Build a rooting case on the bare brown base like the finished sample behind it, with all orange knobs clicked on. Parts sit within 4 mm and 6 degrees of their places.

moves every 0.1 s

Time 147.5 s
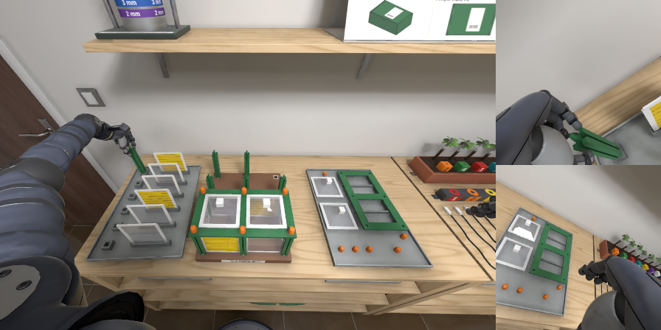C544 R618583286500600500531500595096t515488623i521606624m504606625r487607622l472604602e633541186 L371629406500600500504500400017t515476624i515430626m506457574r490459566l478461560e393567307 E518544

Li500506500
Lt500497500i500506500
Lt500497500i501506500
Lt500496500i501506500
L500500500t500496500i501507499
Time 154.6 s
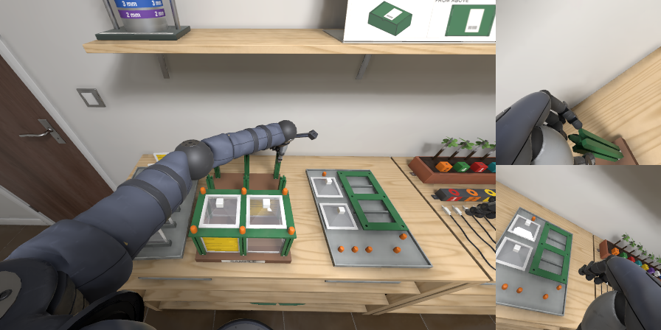C544 R618584286500600500531500595096t515488623i521606624m504606625r487607622l472604602e633541186 L535630399500600500501500400022t515480624i515428626m506458568r490459560l478460554e469571327 E518544

Lm500499505l500500503
L499495500r500500502l500500502
L499490499
L500483499m500499502r500500502
L501478500r500500502l501500501
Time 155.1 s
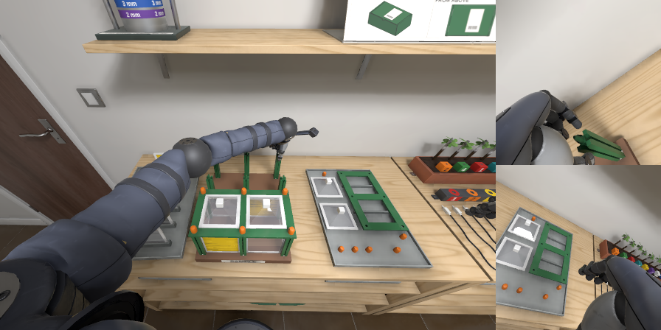C544 R618584286500600500531500595096t515488623i521606624m504606625r487607622l472604602e633541185 L535626398500600501501501400022t515479624i515427626m506457573r490460564l478460558e468569327 E518544

L500475501
L500476500r500500502
L499481500l500501501
L500487500e499490502
L500493500
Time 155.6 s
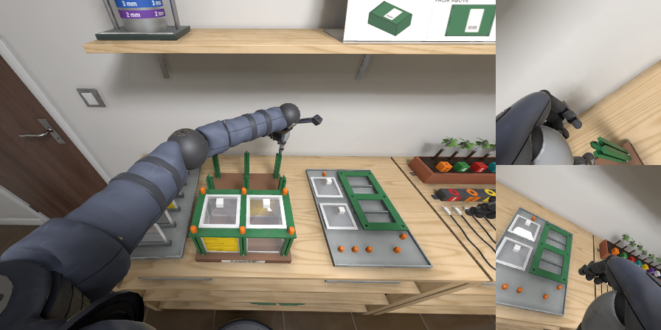C544 R618584286500600500531500595096t515488623i521606624m504606625r487607622l472604602e633541186 L534615398500600500501500400022t515479624i515427626m506456574r490460566l478461559e467564329 E518544

hold
Ll501500500
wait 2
Lt500503501i500495501m500500504
Lt500513502i502485502m499497521
Lt500525501i505475500m498476542
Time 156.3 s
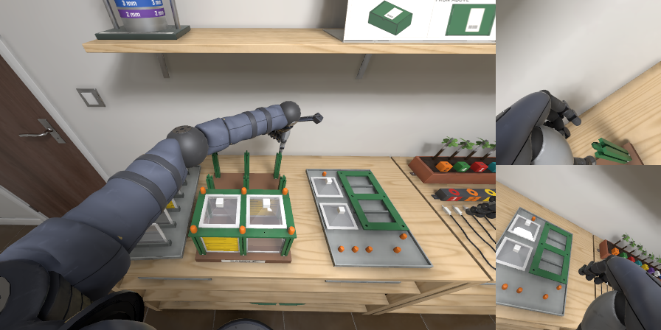C544 R618584286500600500531500595096t515488623i521606624m504606625r487607622l472604602e633541186 L535614399500600500501500400035t515487626i516417627m506456587r490460566l479461560e467563329 E518544

Lt501528498i508477498m498449545
Lt501521497i507482497m501443529
Li504490498m502459509
Lm502481500
hold
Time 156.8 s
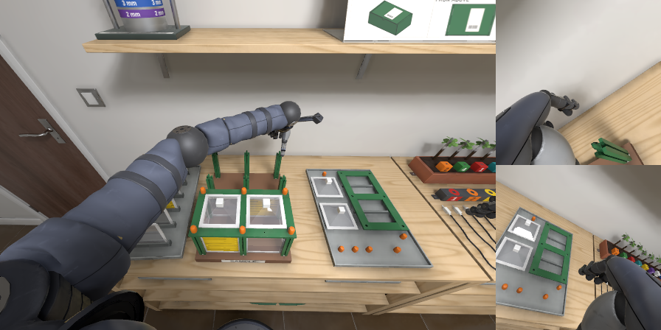C544 R618584286500600500531500595096t515488623i521606624m504606625r487607622l472604602e633541186 L535614399500600500501500400096t515512623i524395624m506395625r490460566l479461560e467563329 E518544

L498500500t500496501i500504501m500504500
L491500499t500488501i500512501m500512500
L480500499t499487501i500512500
L467501499t499487500i500508499m500511500
L456501499t500488500i500508499m500512500
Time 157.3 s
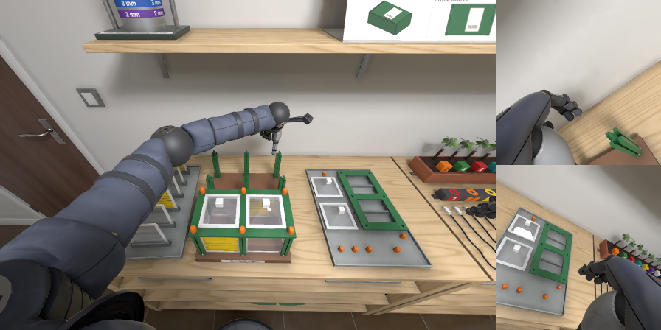C544 R618584286500600500531500595096t515488623i521606624m504606625r487607622l472604602e633541186 L524614398500600501501501400074t515497624i523408625m506408625r490460566l479461560e457564330 E518544

L449501499t500487500i500512500m500512500
L446500499499499500500t500486500i500512500m500512500e450500498
L445501498t500488500i500512500m500512500e449498494
L446502498t500490500i500512500m500512500e451499491
L446504497t500491500i500512500m500512500e454499489
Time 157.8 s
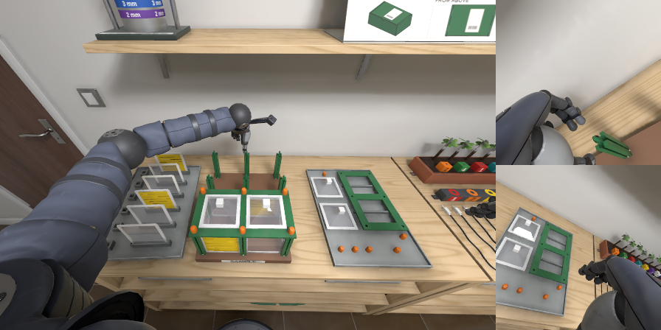C544 R618584286500600500531500595096t515488623i521606624m504606625r487607622l472604602e633541186 L495615397500600500502500400037t515479624i523427625m506428626r490460566l479461560e430564328 E518544

L446504498t500491500i500510500m500506500e456500486
L445504498500499500500t500497500i500505500m500506500e457499483
L445504498t500497500i500503500e459498481
L446505498t500497499i500502499m500503499r500500499e462497480
L447505498t501486496i499508498m500507497r500500498l500500498
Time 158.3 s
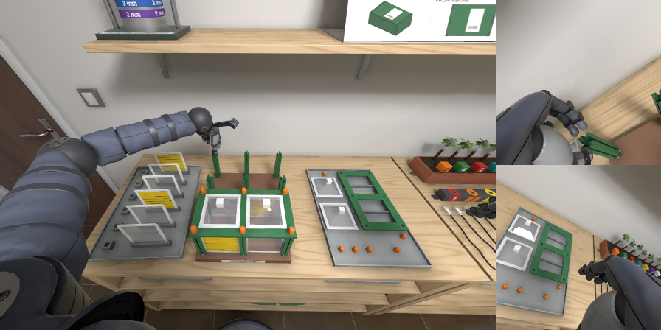C544 R618584286500600500531500595096t515488623i521606624m504606625r487607622l472604602e633541186 L465618396500600500503500400021t515472624i523436625m506436625r490460566l479461560e407563319 E518544

L446506497t500496499i500502500m500503499r500500499l500500499
L446506496t501489497i500505499m500506498r500500498l500500499
L446506496t499506502i501496501m500496502r500500501l500500501
L446507495
L446508494500499500500
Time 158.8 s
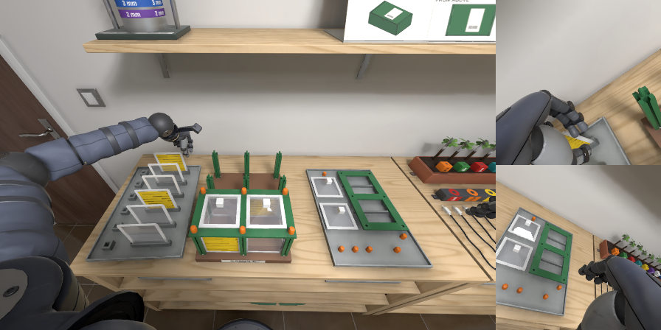C544 R618584286500600500531500595096t515488623i521606624m504606625r487607622l472604602e633541186 L435621393500600500503500400018t515469624i524436625m506436625r490460566l478461559e390562305 E518544

L448508494t500503501
L451507494
L455507494
L464505496
L475504497
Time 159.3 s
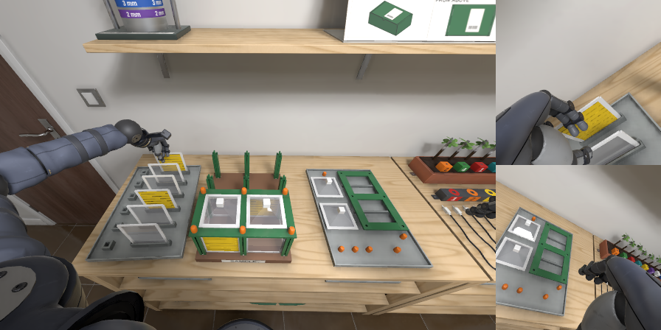C544 R618584286500600500531500595096t515488623i521606624m504606625r487607622l472604602e634541186 L412625391500600500504500400020t515471624i524436625m506435626r490460566l478461559e381560294 E518544

L488502499
L497501499
hold
hold
L500503499
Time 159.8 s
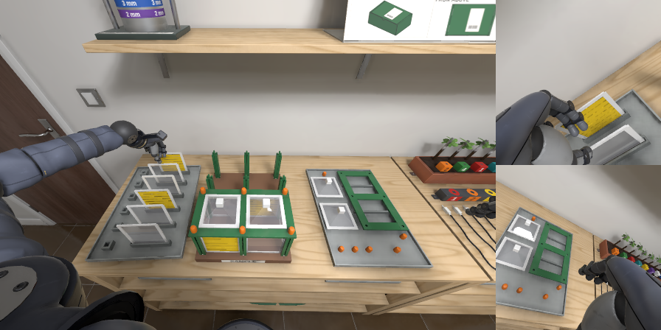C544 R618584286500600500531500595096t515488623i521606624m504606625r487607622l472604602e633541186 L410625390500600500504500400020t515471624i524436625m506435626r490460566l478461559e380559293 E518544

L500507497
L501511496
L501514497e501499502
L500515498
L500514500t500495500i500503500m500505500
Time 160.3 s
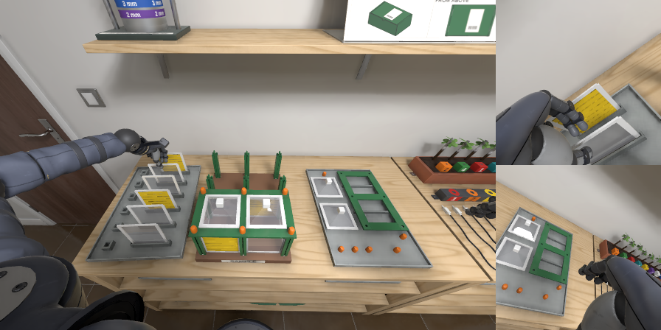C544 R618584286500600500531500595096t515488623i521606624m504606625r487607622l472604602e633541186 L410632389500600500504500400020t515471624i524436625m506435626r490460566l478461559e380560293 E518544

L500513499t500494500i500504500
L500509500i500504500m500506500
Lt500495500i500505500m500506500
Lt500496500i500505500m500506500
Lt500496500i500505500m500506500
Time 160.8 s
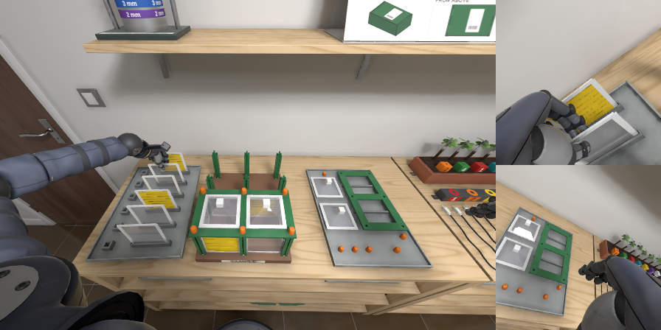C544 R618584286500600500531500595096t515488623i521606624m504606625r487607622l472604602e633541185 L410636389500600500504500400004t515463625i524443625m506445626r490460566l478461559e381561294 E518544

Lt500495500i500505500m500506500
Lt500495500i500505500m500502499
Lt500498499i500503500m500502499
Lt502480491i498508496m499510494r500500499l501500499
Lt505463479i495516491m498520488r500500497l501500497
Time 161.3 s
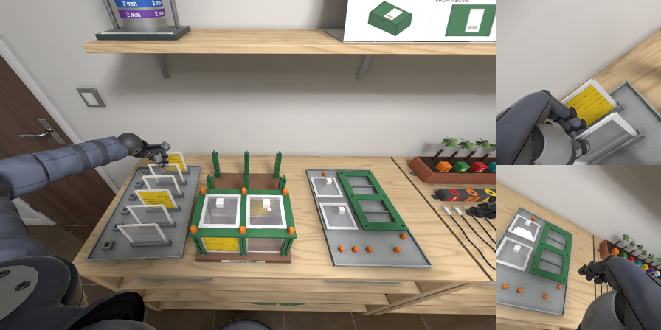C544 R618584286500600500531500595096t515488623i521606624m504606625r487607622l472604602e633541186 L410636389500600500504500400000t515460624i524447625m506447626r490460566l479461559e381561294 E518544

Lt508453467i494522487m497525483
L500495499t508455469i496523487r500500497
L500489499r500500497l501499498
L501482500l501499498
L504476499i496522488r500500497l500499498
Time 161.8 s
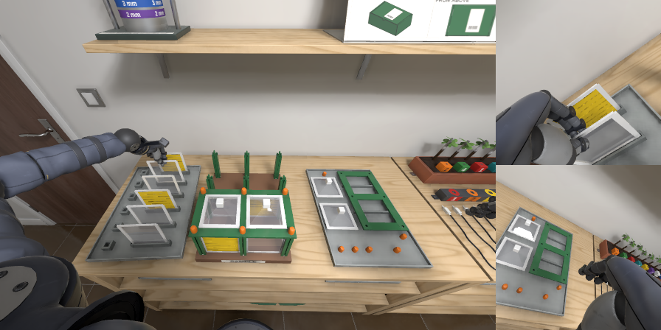C544 R618584286500600500531500595096t515488623i521606624m504606625r487607622l472604602e633541185 L410630389500600500504500400000t515459624i523448624m507447625r490460561l479460555e380560293 E518544

L510471499
L517466499r500499497l500500498
L525464499501500500500
L532463499501501500500r500499498l500499498
L537465500501501500500
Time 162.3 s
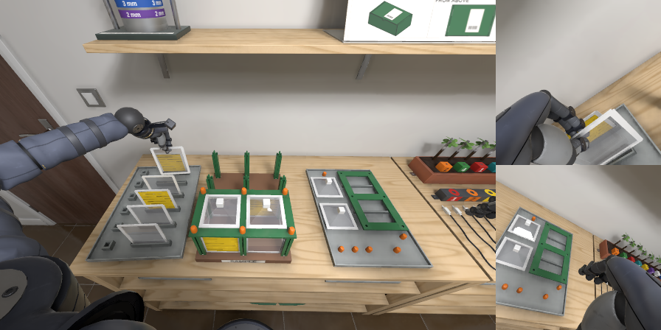C544 R618584286500600500531500595096t515488623i521606624m504606625r487607622l472604602e633541186 L423611388500600501503501400000t516458623i522447625m507448625r490459558l478459552e380557294 E518544

L541467501501501500500t506457470r500499498
L544470502501501500500
L545473503501501500500e518497523
L546474503501501500500m497525483r499499499l500499499e520494524
L547474503501501500500
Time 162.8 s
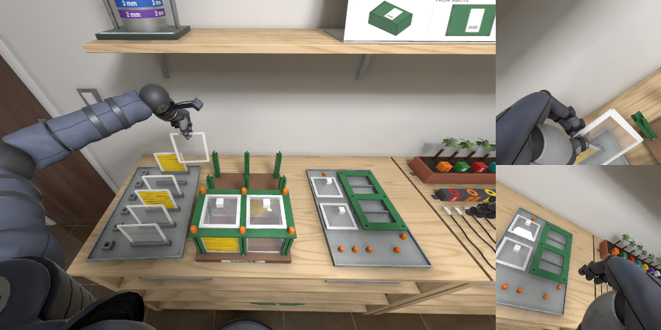C544 R618584286500600500531500595096t515488623i521606624m504606625r487607622l472604602e633541185 L447595390500600504502504400000t515458623i522447625m506448625r490458556l478458551e389555305 E518544

L547474503501501500500
L546475504501501500500
L545479505501502500500
L544485508
L540494511501501500500
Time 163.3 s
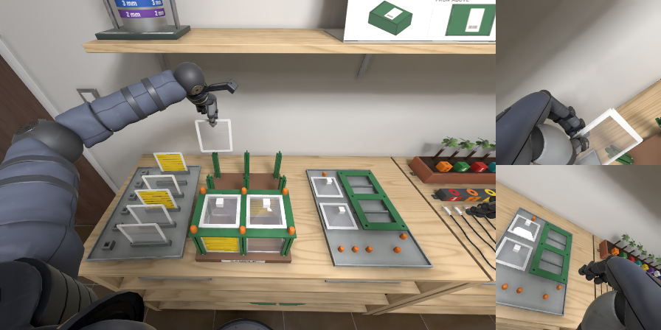C544 R618584286500600500531500595096t515488623i521606624m504606625r487607622l472604602e633541186 L472585393500600505499505400000t515458623i522447625m506448625r489458556l478458551e405553318 E518544

L535502513e528498516
L527508513501501500500
L518508511
L508506506501500500500
hold
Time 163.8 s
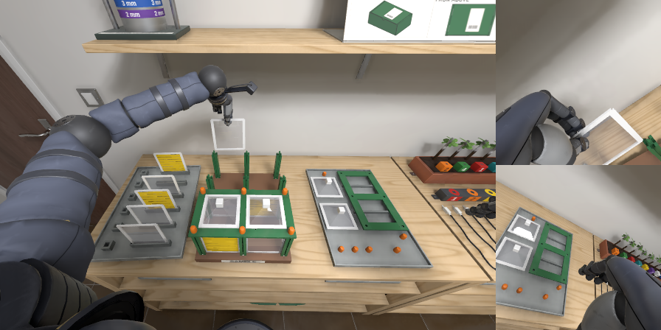C544 R618584286500600500531500595096t515488623i521606624m504606625r487607622l472604602e633541185 L482588398500600507499507400000t515458623i522447625m506448625r489458556l478458551e416554324 E518544

hold
Lt505457471r500499500
hold
L500500499501502499500
L500500499501503499500
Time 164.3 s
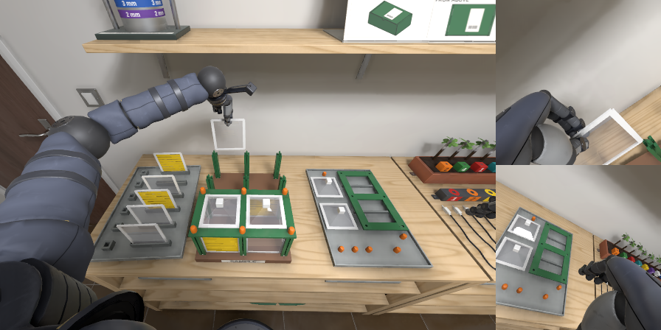C544 R618584286500600500531500595096t515488623i521606624m504606625r487607622l472604602e633541185 L482588398501600508497508400000t515458623i522447625m506448625r490457556l478458551e415554324 E518544

L499500499501504500500
L499501499501504500500
L499503499
L500505500
L500507500
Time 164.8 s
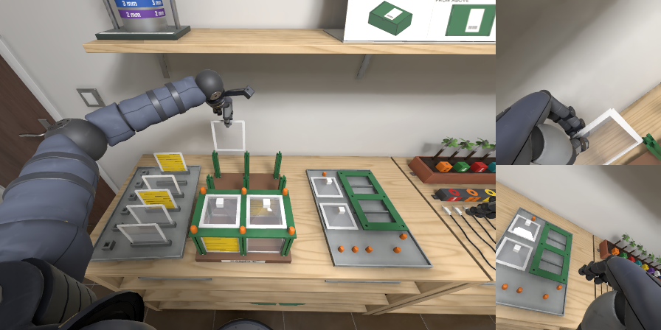C544 R618584286500600500531500595096t515488623i521606624m504606625r487607622l472604602e633541186 L482590398501600509493509401000t515458623i522447625m506448625r490457556l478458551e414555323 E518544

L500510500
L500514500
L500517500
L500521500
L500526500
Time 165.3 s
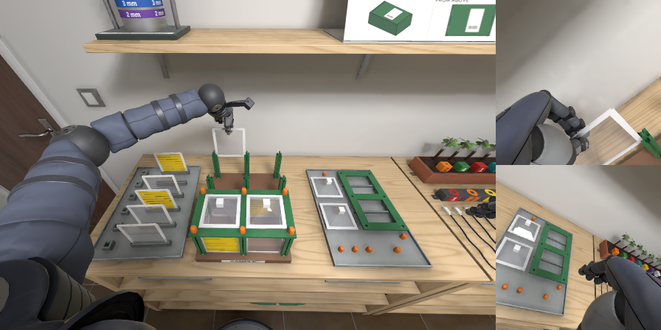C544 R618584286500600500531500595096t515488623i521606624m504606625r487607622l472604602e633541186 L482599398501600509493509401000t515458623i522447625m506448625r490457556l478458551e414559323 E518544

L500532500e497510497
L500536500t504457472i496522488
L500538500
L500539499
L500537499i495521488m498525482
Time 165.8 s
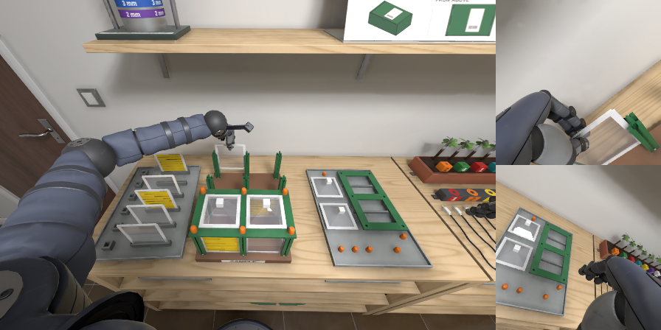C544 R618584286500600500531500595096t515488623i521606624m504606625r487607622l472604602e633541185 L482619398501600509493509401000t515458623i523447625m506448625r490457556l478458551e414566322 E518544

L499532500
L500525500t504457471i495520489
L500519500
L500513500e501501500
L500507499
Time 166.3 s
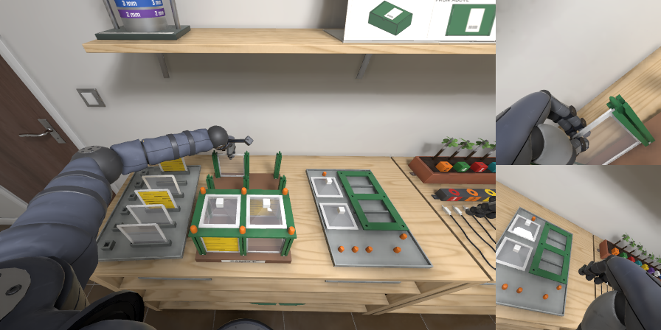C544 R618584286500600500531500595096t515488623i521606624m504606625r487607622l472604602e633541185 L482631398501600509493509401000t515458623i524447625m506448625r490457556l478458551e415571321 E518544

L500502500
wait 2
Lt502466481i496515493m499520488
Lt500488495i499505498m500507496
Lt500501500i501499500m500499500
Lt500502500i501498500m500498500
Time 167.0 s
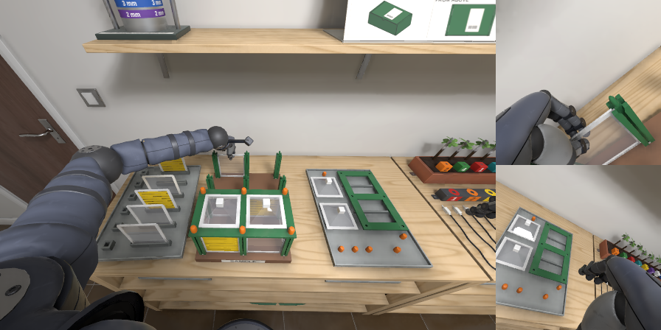C544 R618584286500600500531500595096t515488623i521606624m504606625r487607622l472604602e633541186 L482631398501600509493509401000t515460624i523446625m506447626r490457556l478458551e416571322 E518544

Lt500503500i500497500m499497500
Lt500503500i500496500m500496500
Lt500509500i500492500m500491499r500502504l501502503
Lt500507501i500494501r500501504l500501503
Lm500495500r500502507l500501504
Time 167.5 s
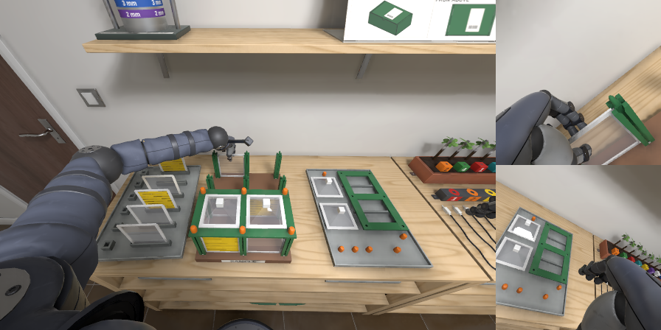C544 R618584286500600500531500595096t515488623i521606624m504606625r487607622l472604602e633541185 L482631398501600509493509401015t515468624i524438625m506438625r490459559l478459553e416571322 E518544

Li500499500r500500504l500501502
L500499499r500500504l501503504
L500493500r500500502l501502503
L499484500r500500502l501500504
L495474500r500500502l501500502
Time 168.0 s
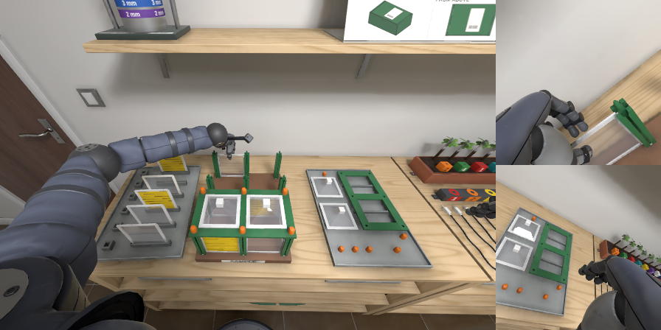C544 R618584286500600500531500595096t515488623i521606624m504606625r487607622l472604602e633541185 L482626398501600509493509401018t515469625i524437625m506437625r490459565l479461559e415570321 E518544

L489467501t500501500i500499500m500499500
L480466503499499500500r500501501l500500501
L472469505499498500500
L462477508499498500500
L456485510498498500500
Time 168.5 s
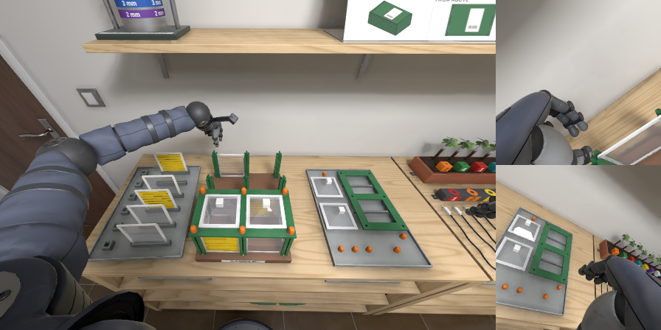C544 R618584286500600500531500595096t515488623i521606624m504606625r487607622l472604602e633541186 L467611401501600507495507400019t515470625i524436625m506436625r490460566l479461560e407563319 E518544

L453492512498498500500e481490489
L451497513498498500500
L450499514498498500500
L450501513499498500500
L451506510499498501500
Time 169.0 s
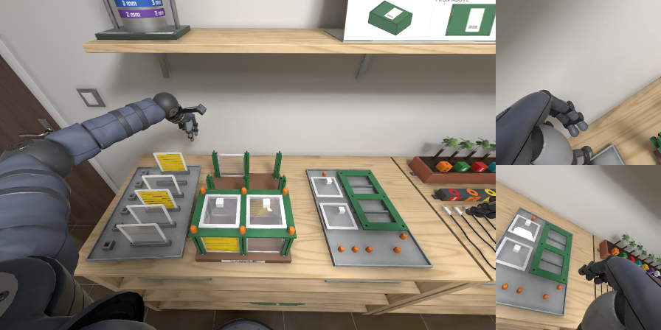C544 R618584286500600500531500595096t515488623i521606624m504606625r487607622l472604602e633541185 L440610408501600504499504400020t515470625i524436625m506436625r490460566l479461560e398560313 E518544

L452511507498497501500
L454517504
L456523501499498500500
L458525499499498500500
L463523498499498500500e494502495
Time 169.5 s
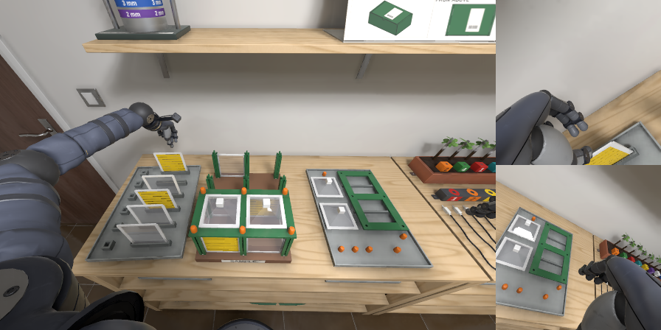C544 R618584286500600500531500595096t515488623i521606624m504606625r487607622l472604602e633541186 L416621409500600501503501400020t515470625i524436625m506436625r490460566l479461560e393563308 E518544

L471519498499498500500
L480513499
L491507500
L498501500
hold
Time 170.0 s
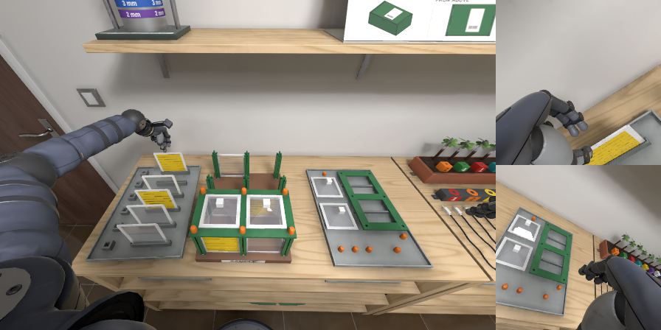C544 R618584286500600500531500595096t515488623i521606624m504606625r487607622l472604602e633541185 L409626408500600500504500400020t515470625i524436625m506436625r490460566l479461560e392564307 E518544

hold
L500503498
L500507497
L500512496
L501514497
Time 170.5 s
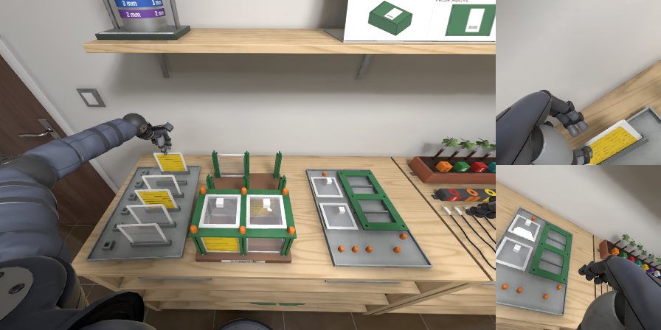C544 R618584286500600500531500595096t515488623i521606624m504606625r487607622l472604602e633541186 L409629407500600500504500400020t515470625i524436625m506436625r490460566l479461560e391564306 E518544

L500515498
L500515499t500495500i500504500m500504500
L500512500t500494500m500505500
L501508500t500494500i500504500m500505500
L501504500t500494500i500505500m500505500
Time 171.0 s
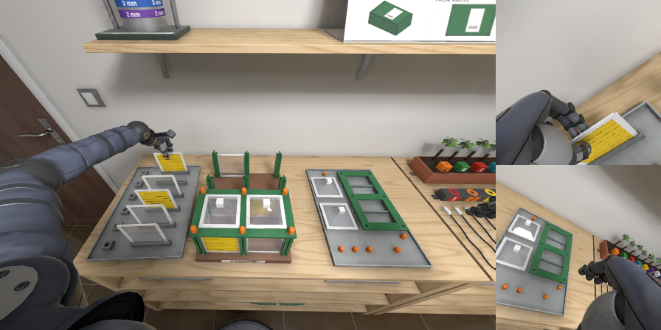C544 R618584286500600500531500595096t515488623i521606624m504606625r487607622l472604602e633541185 L409636407500600500504500400009t515465625i524440625m506441625r490460566l479461560e392567306 E518544

Lt500495500m500505500
Lt500495500i500505500m500505500
Lt500495500i500505500m500505500
Lt500497500i500505500
Lt500496499i500501500m500501499
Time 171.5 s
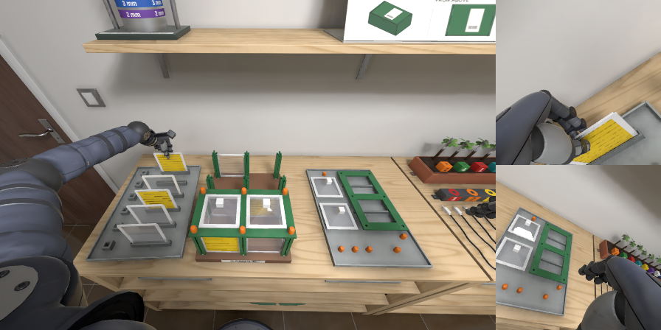C544 R618584286500600500531500595096t515488623i521606624m504606625r487607622l472604602e633541186 L409636407500600500504500400000t515461626i524446626m506446626r490460566l479461560e392567307 E518544

Lt502477490i498508496m500509494r500500499l500500498
Lt505460477i496517491m499518489r500500497l501500497
L499499500t508452466i494524486m498524484
L500495500r500500497l501499497
L501489500i490522488r500500497
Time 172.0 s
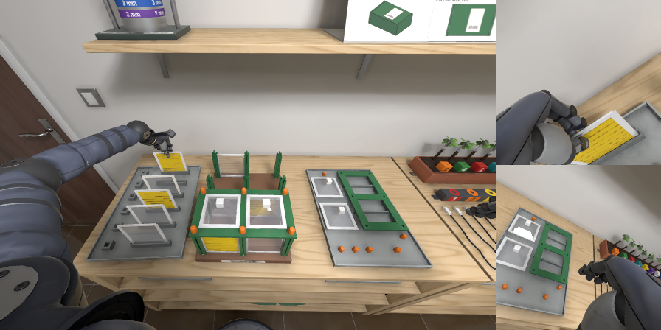C544 R618584286500600500531500595096t515488623i521606624m504606625r487607622l472604602e633541185 L409634407500600500504500400000t515457624i524446625m506446625r490460563l479461556e392567306 E518544

L502482500i493524487l501500498
L504476500t508455468r500500497l500500498
L512471502
L520468505i494525486r500499497l500500498
L530467508500501500500
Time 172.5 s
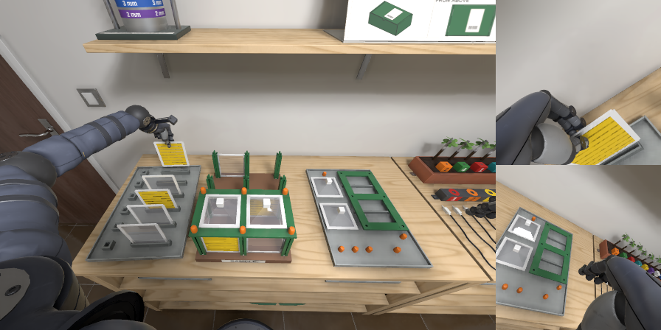C544 R618584286500600500531500595096t515488623i521606624m504606625r487607622l472604602e634541186 L416620408500600500504500400000t515457624i524446625m506446625r490460559l479460553e392563307 E518544

L537467510r500499498l500499498e513489513
L540466510501501500500
L541466510
L541467510501501500500r500499499l500499499
L542468510
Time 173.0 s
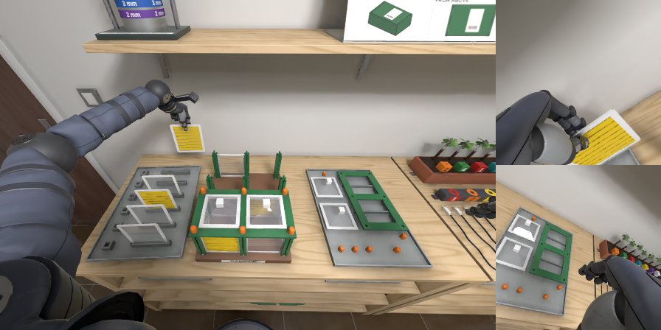C544 R618584286500600500531500595096t515488623i521606624m504606625r487607622l472604602e633541186 L438602414500600502502502400000t515457624i524446625m506446625r490459557l478459552e401558315 E518544

L544472507
L547478505501501500500r499499499
L550484502e526491515
L552488500501501500500
L553491498
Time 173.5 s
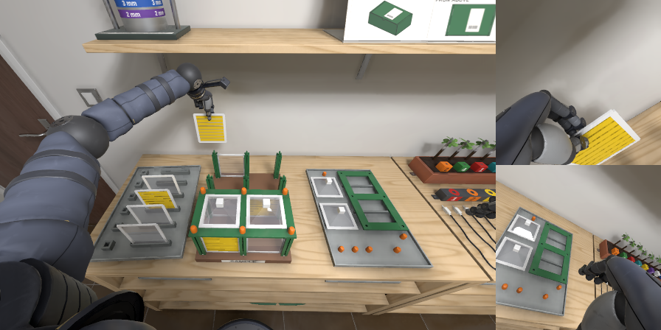C544 R618584286500600500531500595096t515488623i521606624m504606625r487607622l472604602e633541186 L465592416500600503501503400000t515457624i524446625m506446625r489458556l478459551e415554324 E518544

L553493498501500500500
L553492498
L554492498501501500500
L553492497e537494509
L552494493501501500500e534492505
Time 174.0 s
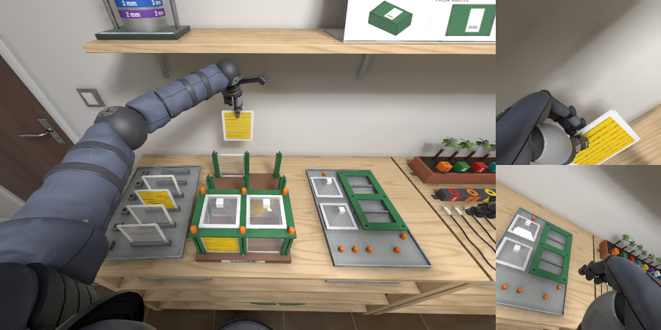C544 R618584286500600500531500595096t515488623i521606624m504606625r487607622l472604602e633541185 L494588414500600505500505400000t515457624i524446625m506446625r489458556l478459551e435552330 E518544

L548496486502501500500
L543497479
L536500472501501500500
L530502469
L522502473
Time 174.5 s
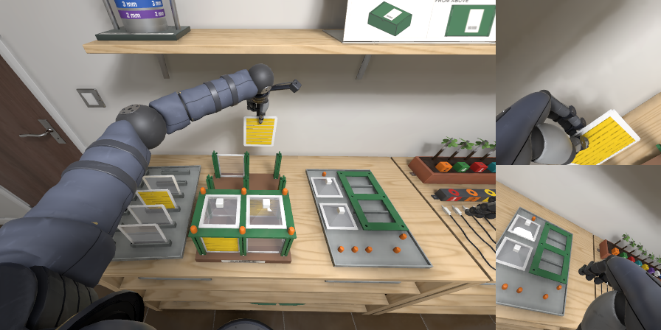C544 R618584286500600500531500595096t515488623i521606624m504606625r487607622l472604602e633541186 L513588403500600507499507400000t515457624i524446625m506446625r489458556l478459551e445552331 E518544

L515501480
L508501490
hold
hold
hold
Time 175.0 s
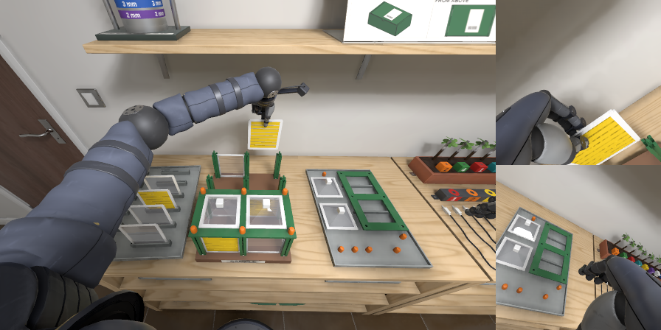C544 R618584286500600500531500595096t515488623i521606624m504606625r487607622l472604602e633541185 L518588398500600507499507400000t515457624i524446625m506446625r489458556l478459551e446552331 E518544

L499499499500501499500
L499499499499502499500
L499500499499502499500
L499501500499501498500
L499502500499501499500
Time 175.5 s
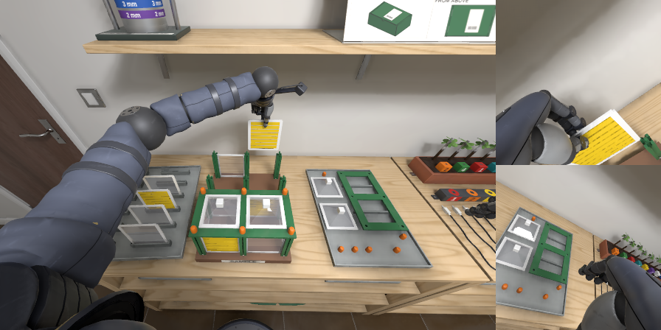C544 R618584286500600500531500595096t515488623i521606624m504606625r487607622l472604602e633541185 L517588397503600505496506400000t515457624i524446625m506446625r489458556l478459551e444553331 E518544

L499505500e498499500
L500508499
L500510500
L500513500
L500516500
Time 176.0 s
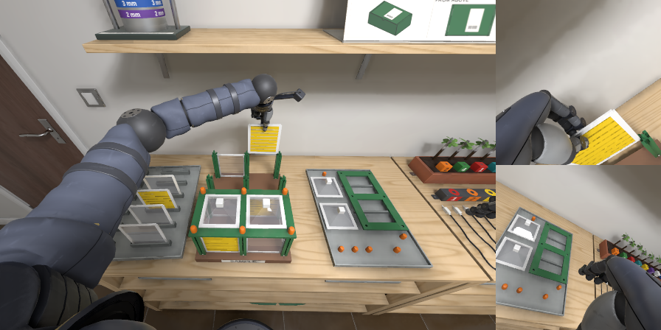C544 R618584286500600500531500595096t515488623i521606624m504606625r487607622l472604602e633541186 L517594397502600505496505400000t515457624i524446625m506446625r489458556l478459551e444554331 E518544

L500521500
L500526500
L500532500
L500537499e501515499
L500539500e501516498
